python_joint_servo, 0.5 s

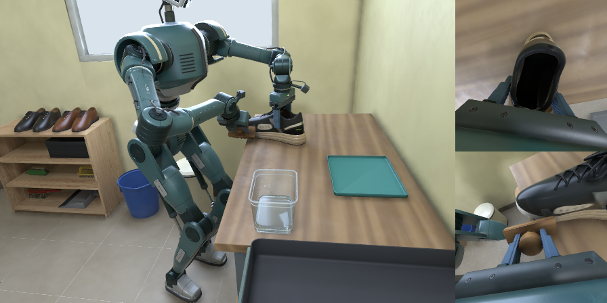R joints 58 42 -88 126 -107 46 -18, 285 19 50, -10 69 -72, 99 12 -2, 37. L joints 70 29 -77 103 -107 98 61, 430 93 75, 0 3 -100, -18 -98 -3, 70. Torso joints 373. Base. Camera 853 -1054 517, -46 78 -42, 87 48 -7
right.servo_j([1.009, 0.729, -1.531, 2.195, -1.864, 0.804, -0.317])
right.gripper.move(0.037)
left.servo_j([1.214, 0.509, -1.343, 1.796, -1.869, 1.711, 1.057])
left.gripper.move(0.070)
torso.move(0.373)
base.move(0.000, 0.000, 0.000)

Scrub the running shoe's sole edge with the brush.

right.servo_j([0.976, 0.688, -1.411, 1.843, -1.377, 0.788, -0.878])
right.gripper.move(0.000)
left.servo_j([1.206, 0.510, -1.334, 1.793, -1.866, 1.693, 1.074])
left.gripper.move(0.061)
